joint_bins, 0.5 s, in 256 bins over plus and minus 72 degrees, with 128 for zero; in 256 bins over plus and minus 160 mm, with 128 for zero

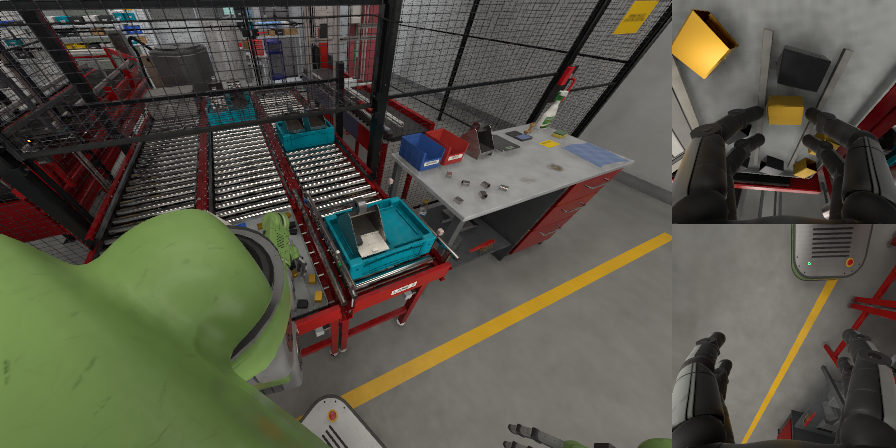R joints 19 -40 67 90 108 162 -1, 354 -291 171, 0 0 -100, 0 100 0, 126, tips 18 -74 147, 18 74 147, -18 74 147, -18 -74 147. L joints 55 4 52 29 143 123 -113, 330 518 33, -7 -27 -96, 97 -26 0, 46, tips 18 31 146, 18 -31 146, -18 -31 147, -18 31 147. Torso joints 790. Base. Head 43 46. Camera 91 57 838, 51 47 -72, 68 -73 0

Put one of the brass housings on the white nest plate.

128 128 128 128 128 128 128 255 128 128 128 128 128 128 128 128 128 128 128 128 128 128 128 128 128 128 128 83 128 129 128 128 127 128 128 130 127 128 125 128 128 128 128 128 128 128
